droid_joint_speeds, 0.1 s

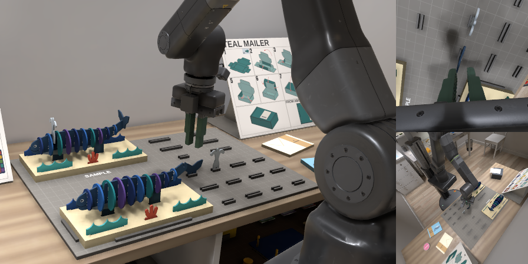R joints 9 43 90 0 47 68, 529 -138 100, 0 0 -100, -97 -24 0, 15. Torso joints 476. Base. Camera -161 562 487, 65 -67 -35, -69 -72 9

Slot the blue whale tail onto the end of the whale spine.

[0.02, 0.11, -0.02, 0.01, -0.07, 0.70, 0.86, 0.000, 0.000, 0.000, 0.00]
